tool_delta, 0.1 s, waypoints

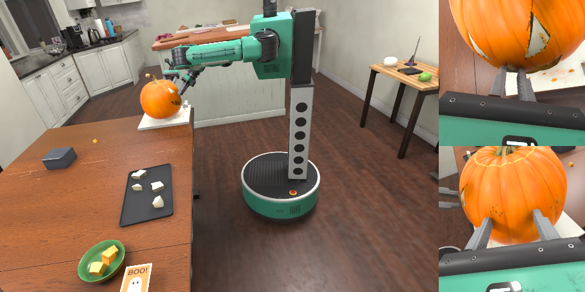R -426 516 1677, -24 42 -88, -96 0 27, 70. L -320 538 1534, -66 70 -28, 21 53 82, 19. Base. Camera 1489, -7 54 84, 99 12 0

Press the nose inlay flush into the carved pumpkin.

R499499503500499499499 L501500502500501499531 B500500499
